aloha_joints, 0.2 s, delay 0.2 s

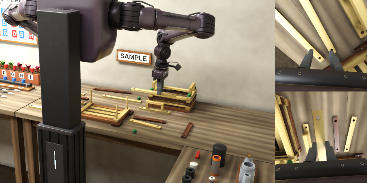R joints 80 61 -103 112 -71 -13 49, 395 -261 939, 0 0 -100, -100 -1 0, 21. L joints 71 60 -120 126 -54 -33 12, 251 219 863, 0 0 -100, 71 -70 0, 41. Torso joints 850. Base. Camera -1244 -744 1535, 89 33 -33, 36 -93 4
[1.233, 1.052, -2.095, 2.191, -0.937, -0.583, 0.211, 0.37, 1.390, 1.062, -1.800, 1.955, -1.238, -0.231, 0.856, 0.19, 0.850, 0.000, 0.000, 0.000]

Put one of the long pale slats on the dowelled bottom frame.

[1.179, 1.438, -2.118, 2.206, -0.755, -0.545, 0.389, 0.37, 1.461, 0.724, -1.869, 2.006, -1.266, -0.229, 1.249, 0.01, 0.850, 0.000, 0.000, 0.000]
